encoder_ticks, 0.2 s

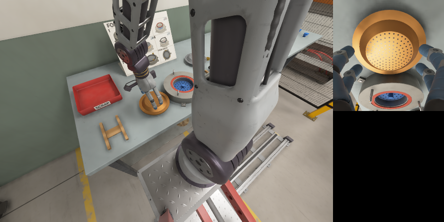R joints -7 12 137 -17 33 20, 647 6 70, 1 -16 -99, 100 3 1, 108, tips 19 -65 147, 18 59 146, -18 58 147, -18 -58 147. Torso joints 380. Base. Camera 283 151 490, 48 -31 -82, -54 -84 0
1964,2179,3607,1856,2425,2278,108,19,-65,147,18,59,146,-18,58,147,-18,-58,147,380,0,0,2048

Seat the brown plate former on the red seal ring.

1940,2183,3602,1823,2442,2258,90,19,-56,147,18,48,146,-18,46,147,-18,-47,147,380,0,0,2048
